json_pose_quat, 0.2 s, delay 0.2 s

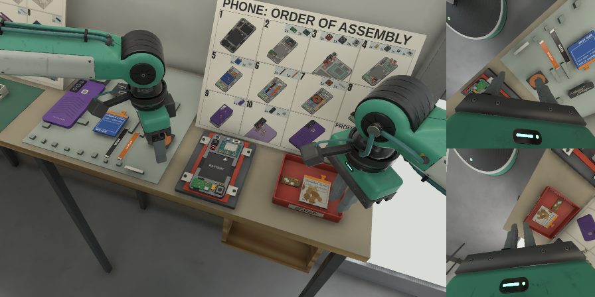R 401 -393 110, 0 0 -100, 92 39 0, 13. L 552 -52 59, 0 0 -100, 92 40 0, 68. Camera 97 -178 594, 64 -2 -77, 2 -100 5
{"right": {"position": [0.401, -0.393, 0.110], "rotation": [0.000, 0.552, 0.834, 0.000], "gripper": 0.013}, "left": {"position": [0.552, -0.052, 0.059], "rotation": [0.002, -0.546, -0.838, 0.001], "gripper": 0.068}}

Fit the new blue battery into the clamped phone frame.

{"left": {"position": [0.583, -0.011, 0.056], "rotation": [0.000, -0.421, -0.907, -0.003]}}
